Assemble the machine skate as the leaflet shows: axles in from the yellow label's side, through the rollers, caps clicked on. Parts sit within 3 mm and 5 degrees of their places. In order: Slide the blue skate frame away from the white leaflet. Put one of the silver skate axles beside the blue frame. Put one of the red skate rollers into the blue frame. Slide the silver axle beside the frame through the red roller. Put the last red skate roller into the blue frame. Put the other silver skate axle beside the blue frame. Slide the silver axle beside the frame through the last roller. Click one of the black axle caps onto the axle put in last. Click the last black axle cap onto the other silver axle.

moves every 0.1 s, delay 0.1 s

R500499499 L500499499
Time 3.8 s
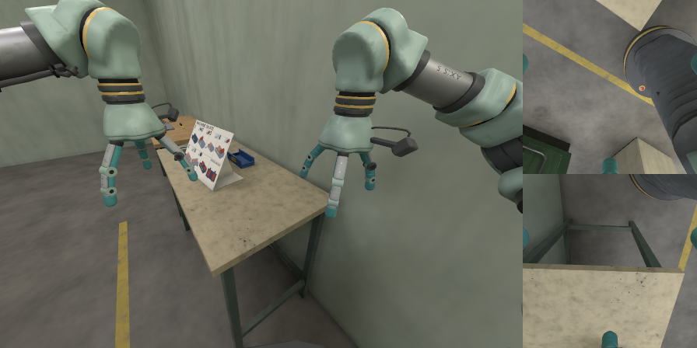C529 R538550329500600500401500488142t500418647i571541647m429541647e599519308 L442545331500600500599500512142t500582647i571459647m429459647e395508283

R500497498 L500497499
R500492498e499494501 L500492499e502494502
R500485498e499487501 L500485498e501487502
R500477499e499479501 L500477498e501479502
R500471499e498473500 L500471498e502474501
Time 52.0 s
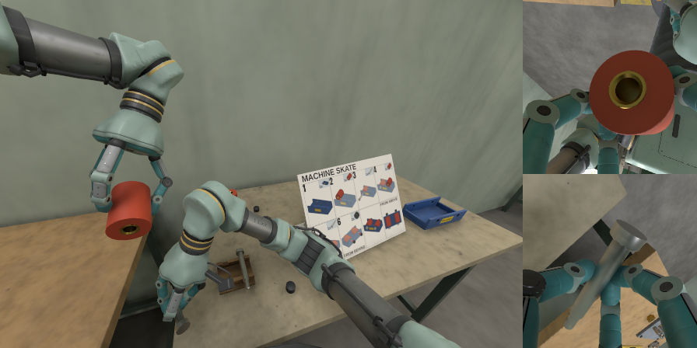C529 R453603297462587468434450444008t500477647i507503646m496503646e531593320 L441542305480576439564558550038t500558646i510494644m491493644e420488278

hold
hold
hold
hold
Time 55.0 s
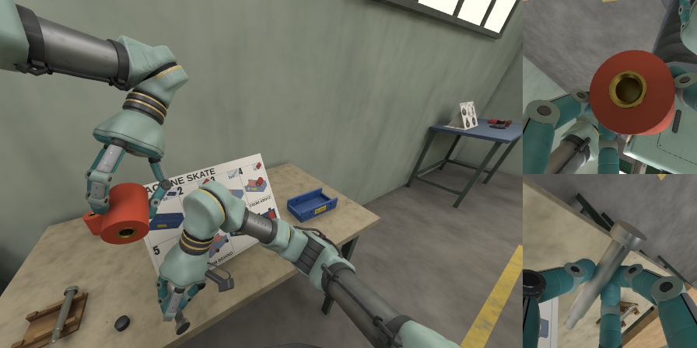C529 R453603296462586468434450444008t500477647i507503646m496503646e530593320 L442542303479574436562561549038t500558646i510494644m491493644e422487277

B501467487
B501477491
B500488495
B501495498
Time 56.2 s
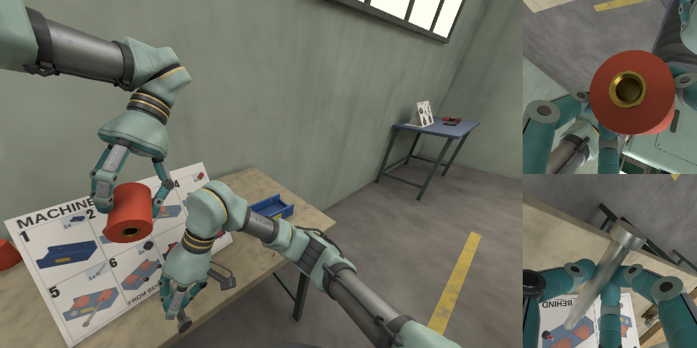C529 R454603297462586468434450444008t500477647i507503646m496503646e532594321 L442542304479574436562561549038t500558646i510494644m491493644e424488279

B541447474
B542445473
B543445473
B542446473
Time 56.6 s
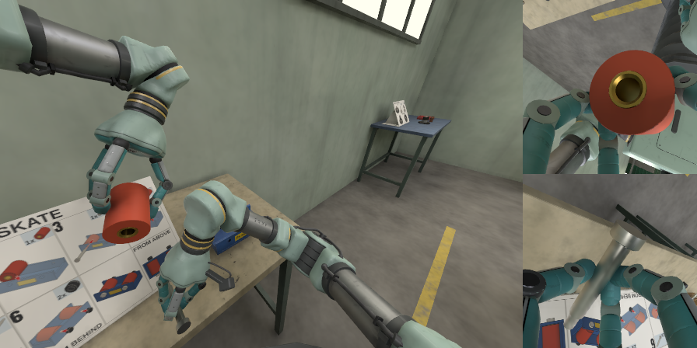C529 R453603297462587468434450444008t500477647i507503646m496503646e532593320 L442542303479574436562561549038t500558646i510494644m491493644e424487278

B540448474
B537451476
B534456478
B530462481
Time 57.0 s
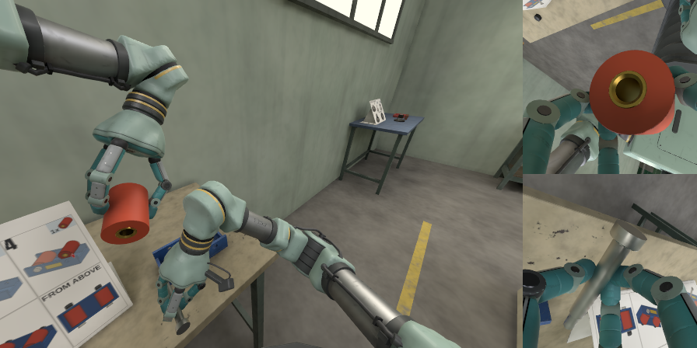C529 R453603296462586467434450444008t500477647i507503646m496503646e531593319 L442542303479574436562561549038t500558646i510494644m491493644e422487277

B525469485
B519476488
B513483492
B507491496
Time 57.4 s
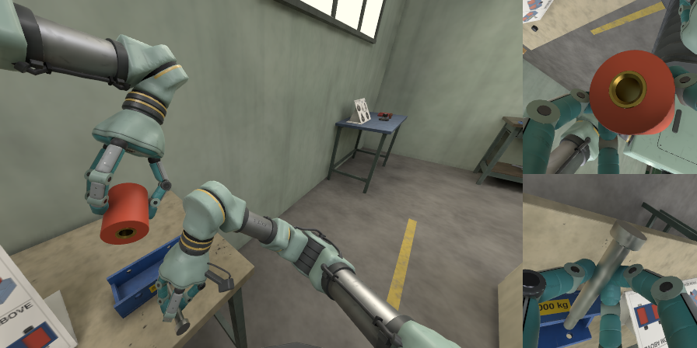C529 R453603296461586467434450444008t500477647i507503646m496503646e530593319 L442541302479573436562561549038t500558646i510494644m491493644e422487276

hold
hold
hold
hold
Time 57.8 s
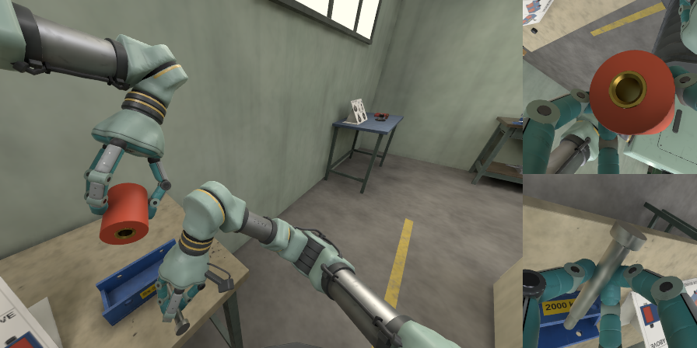C529 R453603296462587468434450444008t500477647i507503646m496503646e531593320 L442541303479574436562561550038t500558646i510494644m491493644e422487278

hold
hold
hold
hold
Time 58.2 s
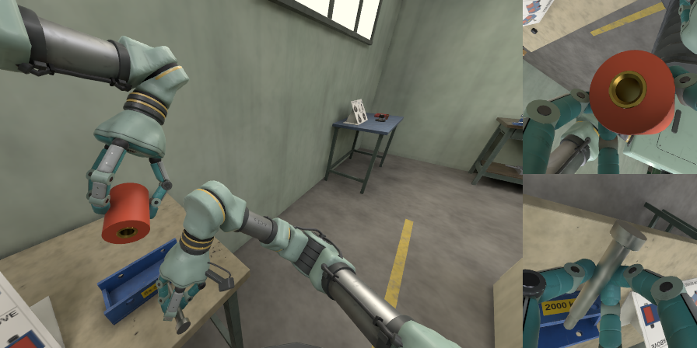C529 R453603297462587468434450444008t500477647i507503646m496503646e531593320 L442542303479574436562561549038t500558646i510494644m491493644e423488278

L500500498
R501498499 L494510500499498498500
L486522503498495497500
L475537506497492495500
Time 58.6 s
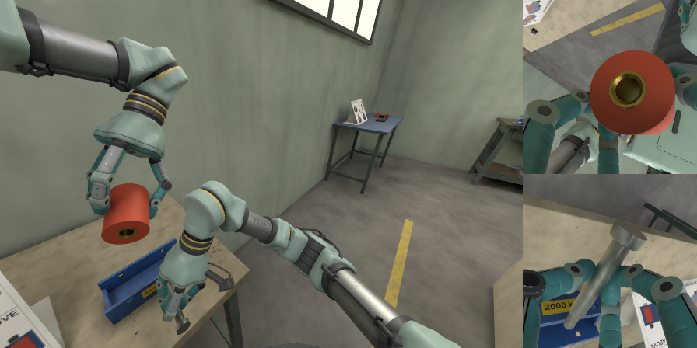C529 R453603297462587468434450444008t500477647i507503646m496503646e531593321 L441543303480574436562561550038t500558646i510494644m491493644e421488279

L468547507496491494500
L464554508496491493500
R499500498 L463556508497491493500
R489505492501498500500 L464556508497491494500
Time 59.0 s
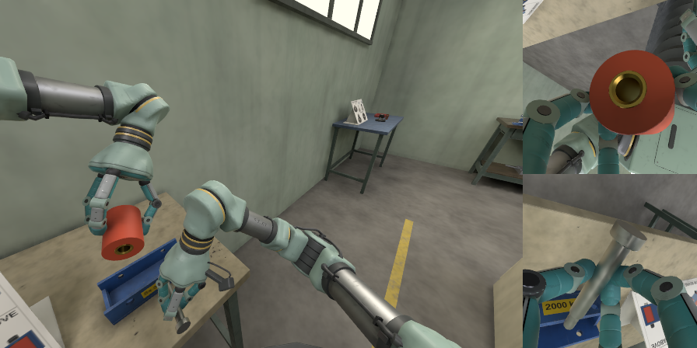C529 R453603297462587468434450444008t500477647i507503646m496503646e532593320 L431558306491572431561559553038t500558646i510494644m491493644e405502284

R477513486501496501500 L464556508497492494500
R463521479501493501500e472504489 L464556508497492494500
R456526478502493502500e470502488 L463556508496491494500
R462527485502495501500e477498492 L465554507496491494500
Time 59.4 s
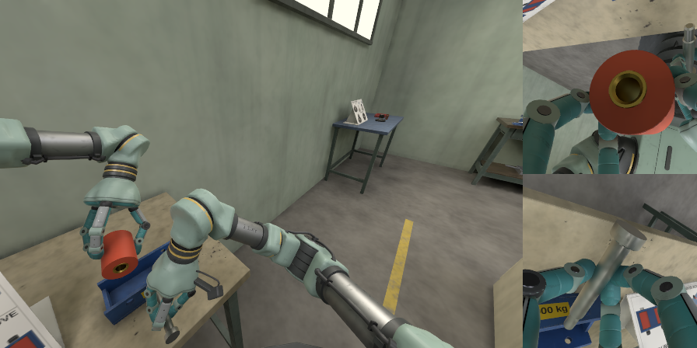C529 R446607293463587467437450441008t500477647i507503646m496503646e526595318 L418578309504569427559557557038t500558646i510494644m491493644e393518288

R474524495501497501500e487501494 L468550506496491494500
R488515502 L479541504498494496500
R497506502 L490531502499496498500e494531506
L499517500500499499500
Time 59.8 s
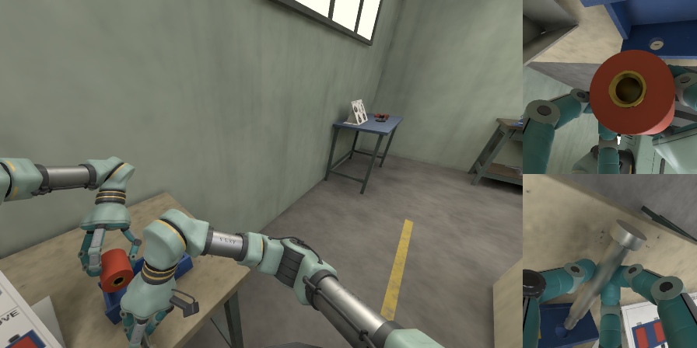C529 R435617290464587466440450437008t500477647i507503646m496503646e520595315 L407597312516564425557556560038t500558646i510494644m491493644e389533290

L501507498
hold
hold
hold
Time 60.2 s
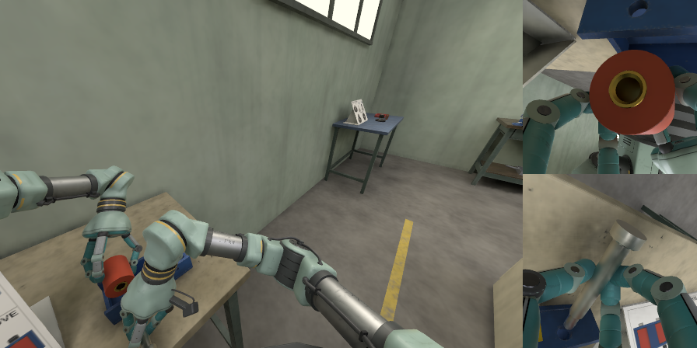C529 R435617290464587466440450437008t500477647i507503646m496503646e520595315 L406602312518563425557556560038t500558646i510494644m491493644e387537291

hold
hold
L502497499
L502496500
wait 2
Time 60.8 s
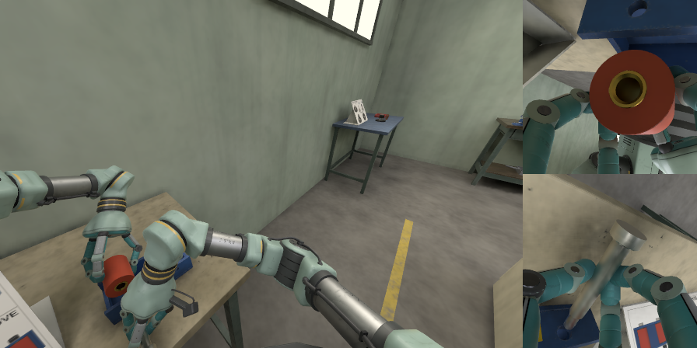C529 R435617290464587466440450437008t500477647i507503646m496503646e520595315 L406602312518564425557556560038t500558646i510494644m491493644e387537291

hold
L501501497502500499500
L500504497504500497500
L500508496505500496500
L501509497504500496500
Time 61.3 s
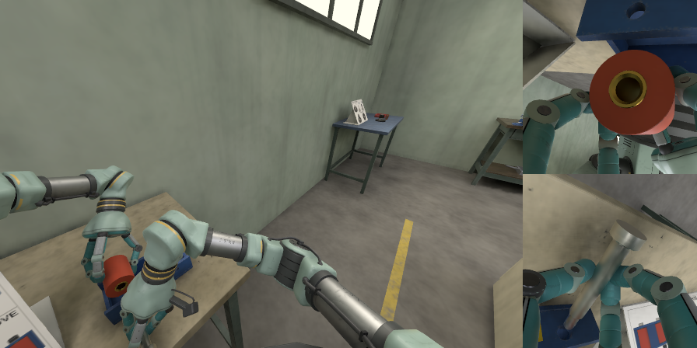C529 R435617290464587466440450437008t500477647i507503646m496503646e520595315 L406603312518565426558554561038t500558646i510494644m491493644e386538290

L501511498503500497500
L501512499503500498500
L501511498
L502509498
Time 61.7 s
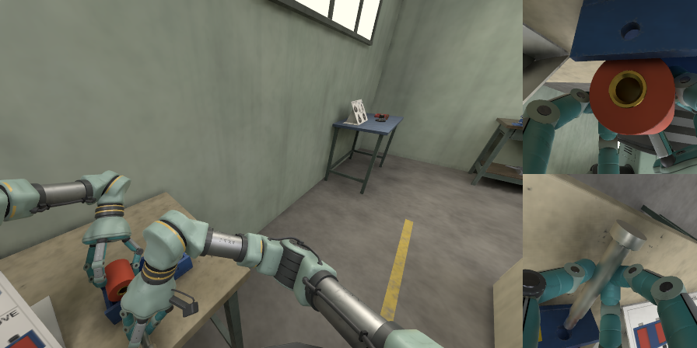C529 R435617290464587466440450437008t500477647i507503646m496503646e520595315 L406607312521567429560549563038t500558646i510494644m491493644e383541289

L502506498
L502504499501501500500
L502501499504503504500
L503499498508506508500
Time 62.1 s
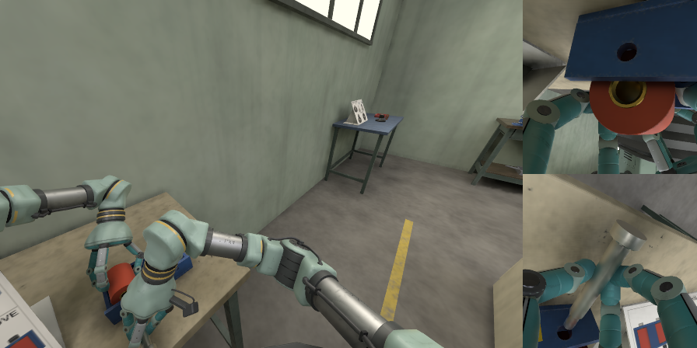C529 R435617290464587466440450437008t500477647i507503646m496503646e520595315 L406611312521568429560548564038t500558646i510494644m491493644e383543288

L503497498512508511500
L504496497513510512500
L504496498513510513500
L504496498512510513500i500509497m499511497
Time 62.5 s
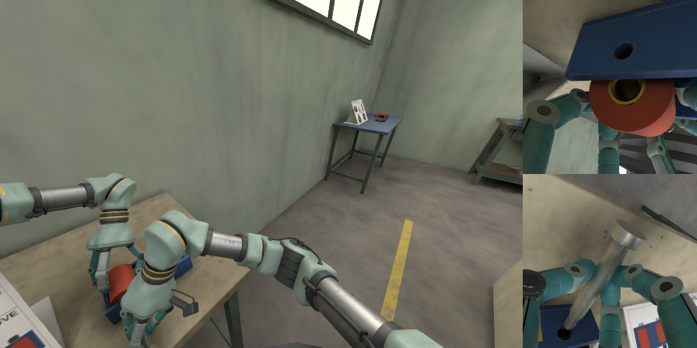C529 R435617290464587466440450437008t500477647i507503646m496503646e520595315 L406611311504578438560548564038t500558646i510494645m491493644e381539286

L504497498512509512500
L504497497511509512500
L504497497511509511500
L504497497510508510500m498510498
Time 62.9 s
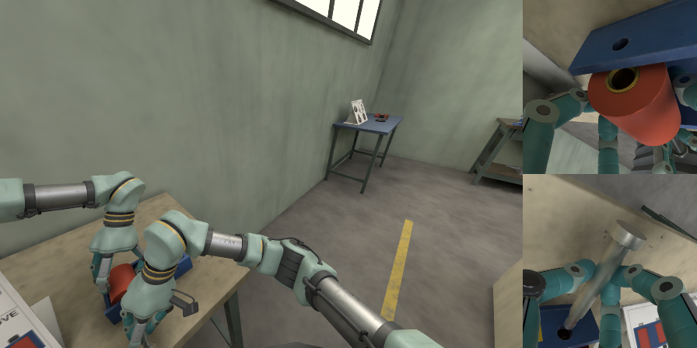C529 R435617290464587466440450437008t500477647i507503646m496503646e520595315 L407611311487585448560548564039t500558646i511494645m491493643e381537284

L503497497508507508500
L503497498506505506500i497510495m498509499
L502497499501501501500
L500498500497497496500
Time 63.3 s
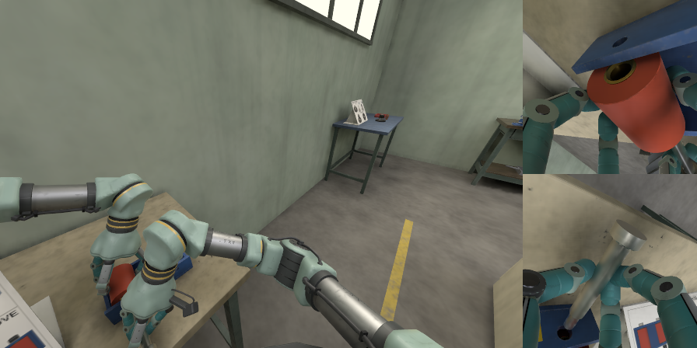C529 R435617290464587466440450437008t500477647i507503646m496503646e520595315 L407611311474587459560548564040t500559646i512493645m491493643e381534284

L500500500494496494500
L500501500494496494500
hold
hold
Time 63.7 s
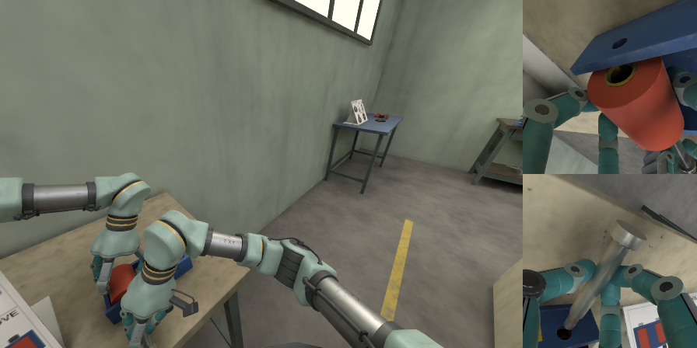C529 R435617290464587466440450437008t500477647i507503646m496503646e520595315 L407611311480586453560548564040t500558646i512494645m491493643e381535284

L501498499
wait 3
L501498499
L500498499
hold
hold
R499498500 L500499500494497498500
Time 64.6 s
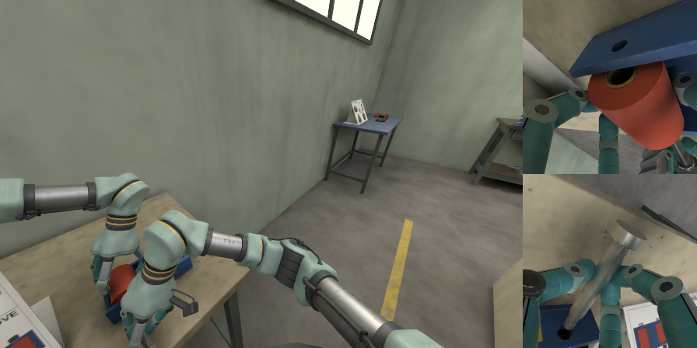C529 R435617290464587466440450437008t500477647i507503646m496503646e520595315 L406612311482586452560548564040t500559646i511494645m491493643e381536285

R496498502 L500500501489495497500
R495498503 L500502501489496497500
R495498505 L501502501494498499500
R496498504 L501503500
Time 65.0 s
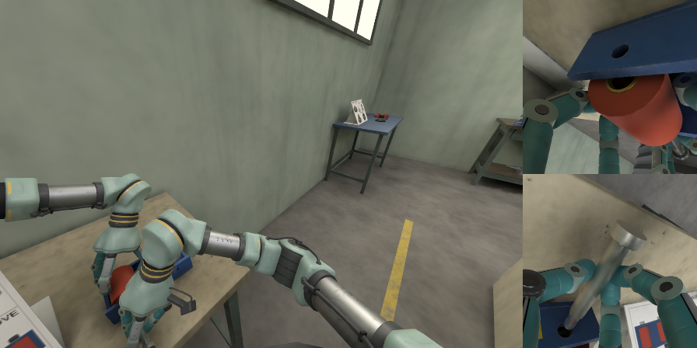C529 R433617291464587466440450437008t500477647i507503646m496503646e519595315 L406613312487580442559553561040t500559646i511494644m490493644e383537288

R496498504 L501503499
R496498503 L501503499
R497498503 L501502499
R498498502
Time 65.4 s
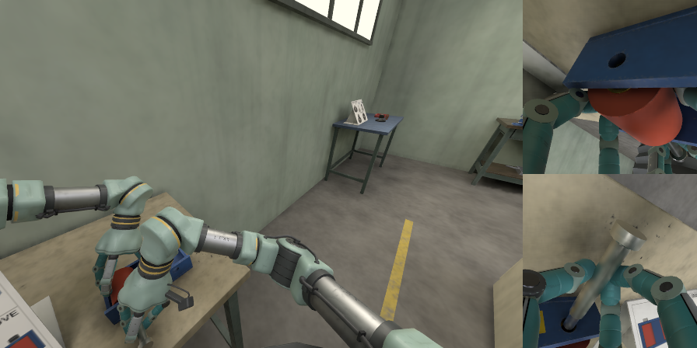C529 R431617293464587466440450437008t500477647i507503646m496503646e518594315 L406614312487580441559554560039t500559646i511494644m490493644e384539289

hold
hold
hold
R502498500 L502500499504502502500
L502501498507505503500
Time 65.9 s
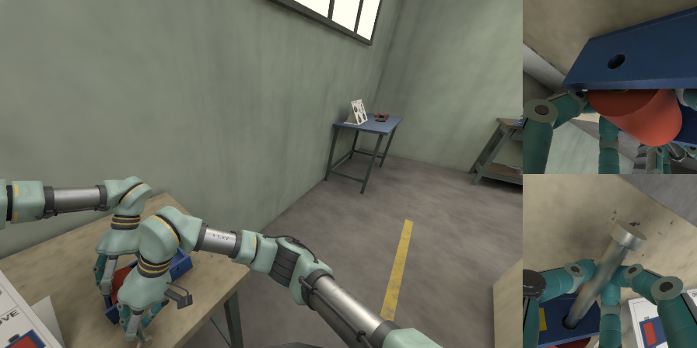C529 R431617294464587466440450437008t500477647i507503646m496503646e517593315 L406615312487580442559553561039t500558646i511493644m490493644e384539289

L502501498509507504500
L501501498509507504500
L501501498508506504500
L501501499507505503500
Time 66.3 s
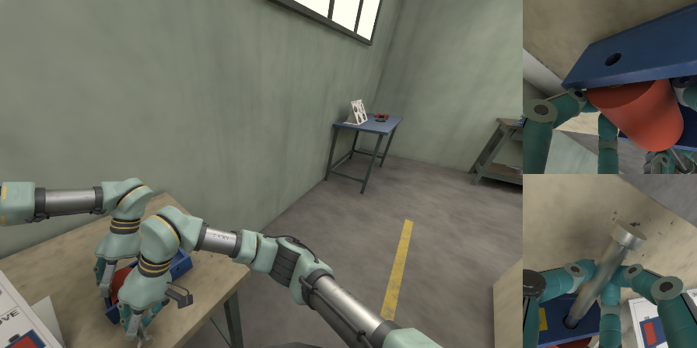C529 R431617294464587466440450437008t500477647i507503646m496503646e517593315 L406615312480585452562549561039t500558646i511493645m491492643e382538287

L501500499504502501500
L501500499501500500500
hold
hold
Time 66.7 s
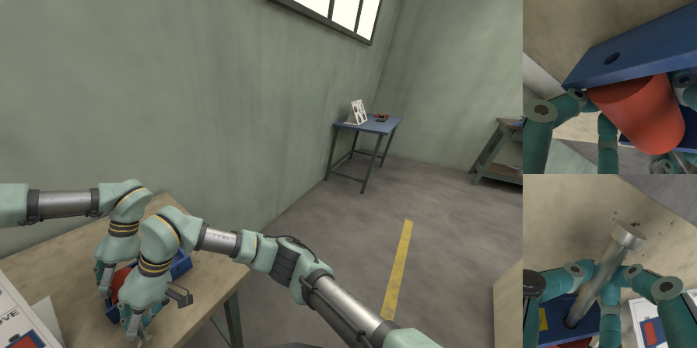C529 R431617294464587466440450437008t500477647i507503646m496503646e517593315 L406616312478587456563547562039t500558646i511493645m491492643e381537285

L501500499503499499500
L502500498505498498500
L502500497507498497500
L501500497506498498500
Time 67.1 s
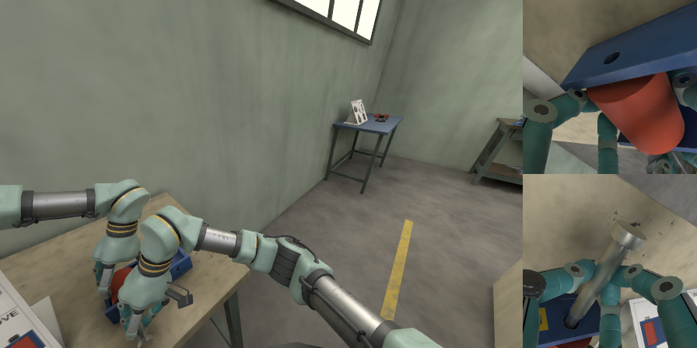C529 R431617294464587466440450437008t500477647i507503646m496503646e517593315 L406616312480589458563544564039t500558646i512493645m491492643e379538284

L501500498504499499500
hold
hold
hold
R500498501
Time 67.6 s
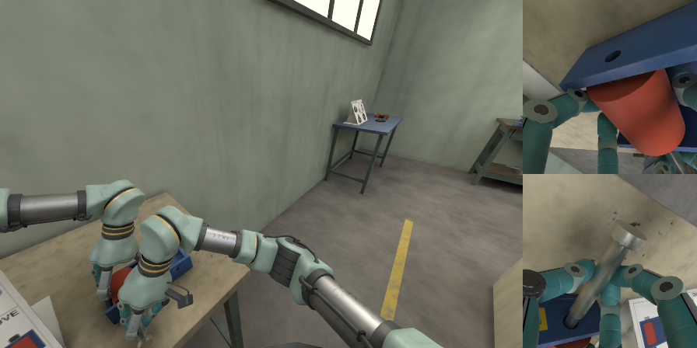C529 R431617294464587466440450437008t500477647i507503646m496503646e517593315 L406616311482590461563541566039t500558646i512493645m491492643e377539281

R498498502
R496497504
R496497504
R496498504
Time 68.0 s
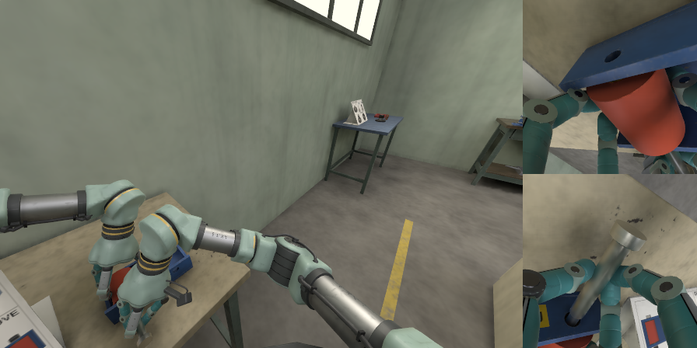C529 R430617295464587466440450437008t500477647i507503646m496503646e516592315 L406616311482590461563541566039t500558646i512493645m491492643e377539281

R497498504
R497498503
R498498502
R498499501
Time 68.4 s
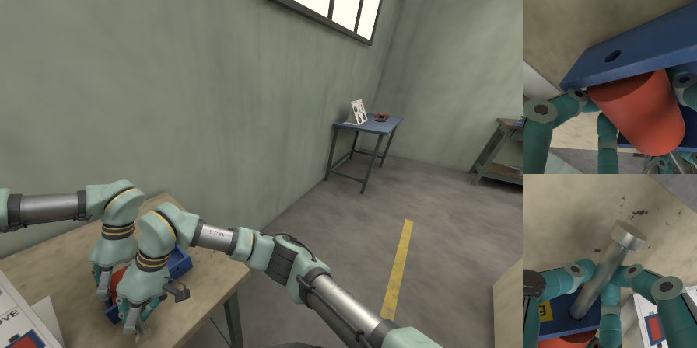C529 R428617296464587466440450437008t500477647i507503646m496503646e515591315 L406616311482590461563541566039t500558646i512493645m491492643e377539281

R499500501
R498499501
R498499502
R498498502502501502500
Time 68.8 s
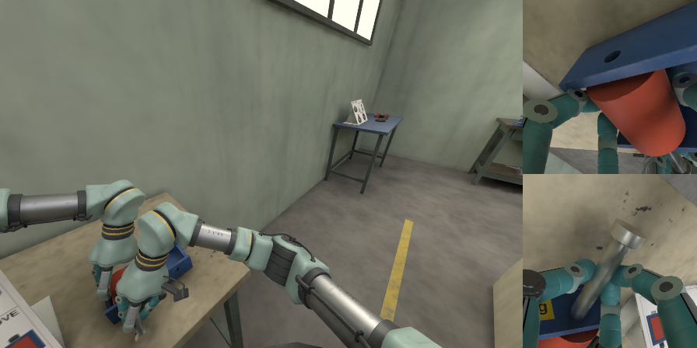C529 R427617297464587466440450437008t500477647i507503646m496503646e515591315 L406616311482590461563541567039t500558646i511493645m491492643e377539281

R498498503504503504500e504501502
R498498502507506507500e511503504
R498498502509508510500e516505505
R499498502511509512500e518507505
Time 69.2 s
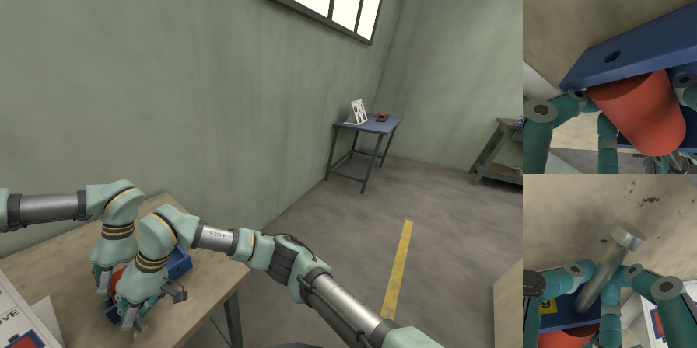C529 R426617298458586472440450437008t500477647i507503646m497503646e516592315 L406616311482591462562541567039t500558646i511493645m491492643e377539281

R498498503511509512500
R498498503509507510500e512506503
R497498503506505506500
hold
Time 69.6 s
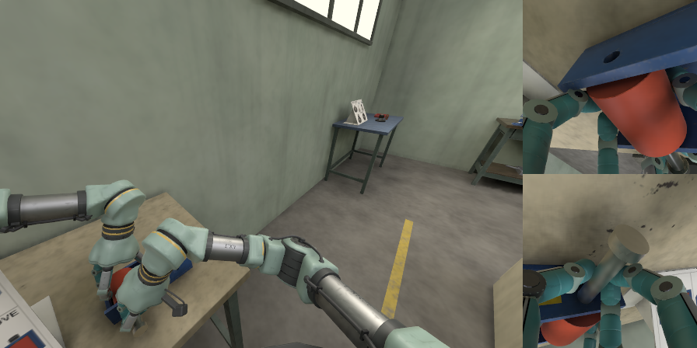C529 R425617300445582487441450437007t500477647i507502646m497503646e521594317 L406616311482591462562541567039t500558646i511493645m491492643e377539281

hold
R501498499500500501500
R501498499
hold
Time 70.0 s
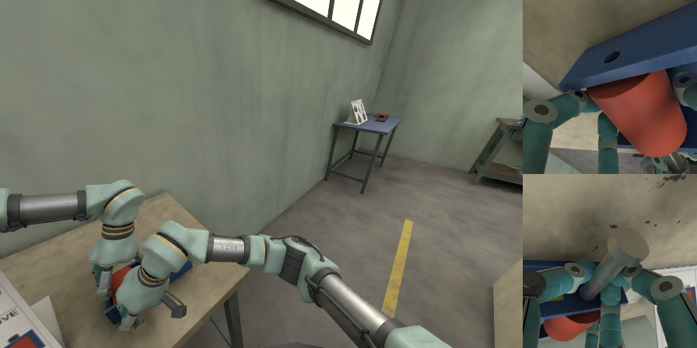C529 R424617300443582489440450437007t500477647i507502646m497503646e522594317 L406616311482591462562541567039t500558646i511493645m491493643e377539281

Rt500512495i486494492m513492491
Rt500504498i495497497m505497497
R502498499t500499500i501500500m499500500
R504497498t500498500i502501500m498501500
R507495497501499500500t500498500i502502500m497501500
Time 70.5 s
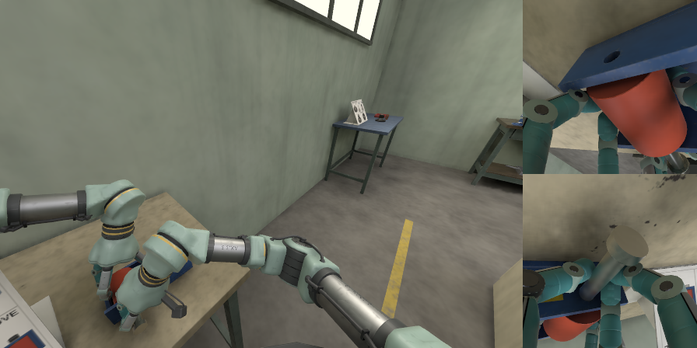C529 R424617300443581488441449437010t500476647i509503647m496503647e522595317 L406616311482591462562541567039t500558646i511493645m491493643e377539281

R515492491503495500500t500497500i503502500m497502500
R523490485505490501500t500490499i513509500m483509499
R530491477506486501500t500482499i520513500m475514500
R531493472507483501500t500482499i521514500m475514500
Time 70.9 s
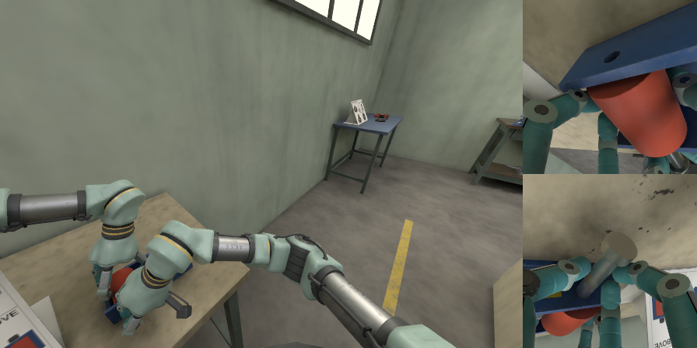C529 R428615298443581488444451433022t500470647i514506647m490507646e525594318 L406616311482591462563541567039t500558646i511493645m491493643e377539281

R525496469508482501500t500491500m484509500
R517499470508481501500t500501500
R506501474507484501500t500505500m497501500
R497502479505487501500t500505500
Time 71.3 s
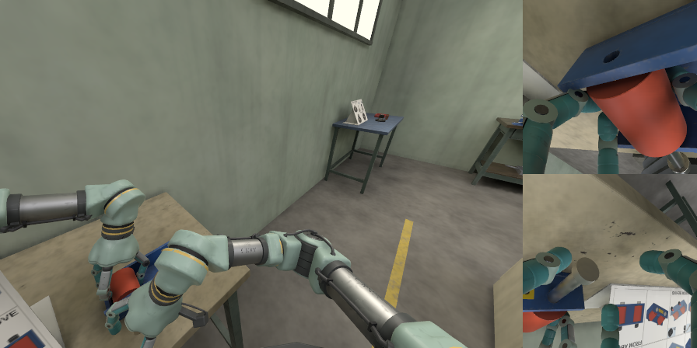C529 R437613288445582484460457419066t500455647i534519647m467520646e529592321 L406616311482591462563541567039t500558646i511493645m491493643e377539281

R491501488503492500500
R490500496502496500500t500501500
R490499503503496501500
R491500507504494502500
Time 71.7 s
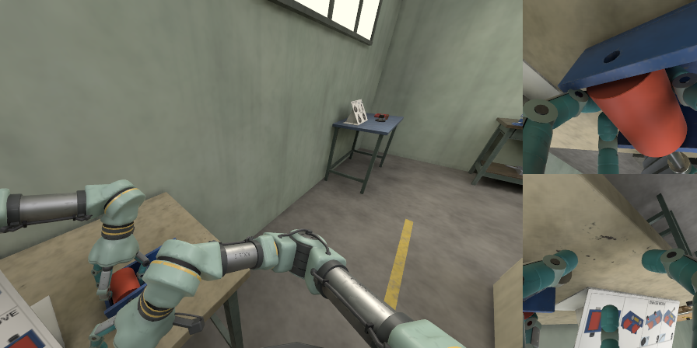C529 R435614283447582481471461412064t500460647i535520647m466520646e526591320 L406616311482591462563541567039t500558646i511493645m491493643e377539281

R490500510505492502500
R489501512505491502500
R487501514506492502500
R487501514505492502500
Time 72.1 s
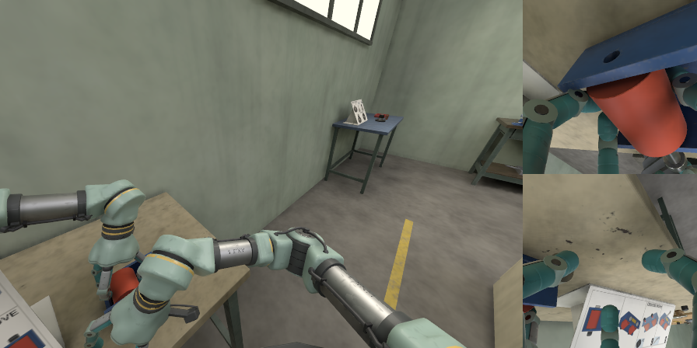C529 R431615286447582481479466409063t500461646i535520647m466520646e524589320 L406616311482591462562541567039t500558646i511493645m491493643e377539281

R491500510504495502500t500498501
R496499505502497501500t500497501
hold
hold
